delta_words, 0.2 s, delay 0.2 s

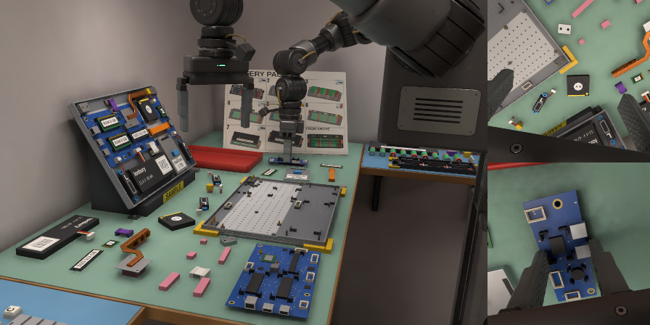R 146 377 1436, 0 100 0, 18 0 98, 42. L -48 169 876, 0 100 0, -91 0 -41, 110. Base. Camera 1222, 1 27 96, 100 -3 0

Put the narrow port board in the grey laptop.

R left 3 up 34 near 19 tipaway 0 close 6 L right 0 B500500500
